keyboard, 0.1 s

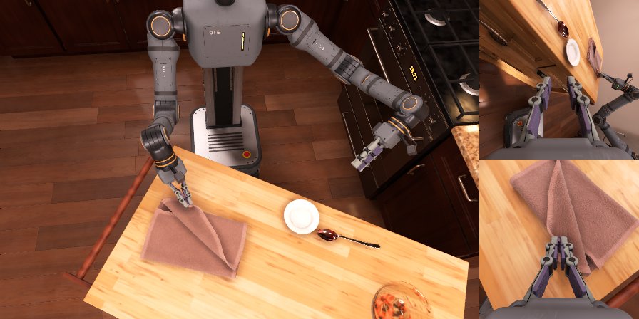R -136 979 337, 33 79 -52, -83 -3 -56, 2. L 419 932 452, -62 57 -54, -63 -77 -9, 30. Camera 1948, 3 90 44, 100 -3 0

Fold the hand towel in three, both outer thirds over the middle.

R> a12 r2 s15 q1 x2
